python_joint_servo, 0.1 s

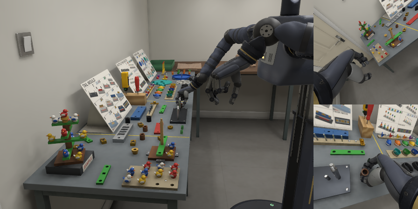R joints 67 85 -120 93 -13 -17 151, 429 -539 822, 25 28 -93, 75 -66 0, 19, tips 15 30 125, 23 64 126, 6 64 126, -10 40 61, -21 40 55. L joints 93 96 -81 127 88 -64 15, 419 370 1132, -1 0 -100, -96 29 1, 28, tips 14 -25 125, 23 -68 125, 6 -68 125, -10 -40 66, -21 -39 60. Torso joints 772. Base. Camera 651 1128 1374, -4 -95 -31, -100 5 -3
right.servo_j([1.174, 1.486, -2.103, 1.617, -0.235, -0.305, 2.642])
right.gripper.move(0.019)
right.move_thumb(0.015, 0.030, 0.125)
right.move_index(0.023, 0.064, 0.126)
right.move_middle(0.006, 0.064, 0.126)
right.move_ring(-0.010, 0.040, 0.061)
right.move_little(-0.021, 0.040, 0.055)
left.servo_j([1.624, 1.682, -1.422, 2.212, 1.532, -1.114, 0.266])
left.gripper.move(0.028)
left.move_thumb(0.014, -0.025, 0.125)
left.move_index(0.023, -0.068, 0.125)
left.move_middle(0.006, -0.068, 0.125)
left.move_ring(-0.010, -0.040, 0.066)
left.move_little(-0.021, -0.039, 0.060)
torso.move(0.772)
base.move(0.000, 0.000, 0.000)

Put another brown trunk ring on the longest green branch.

right.gripper.move(0.004)
right.move_thumb(0.016, 0.039, 0.122)
right.move_index(0.023, 0.059, 0.125)
right.move_middle(0.006, 0.060, 0.124)
right.move_ring(-0.010, 0.040, 0.059)
right.move_little(-0.021, 0.040, 0.053)
left.move_thumb(0.015, -0.025, 0.125)
left.move_index(0.024, -0.068, 0.126)
left.move_middle(0.006, -0.067, 0.125)
left.move_little(-0.022, -0.039, 0.059)
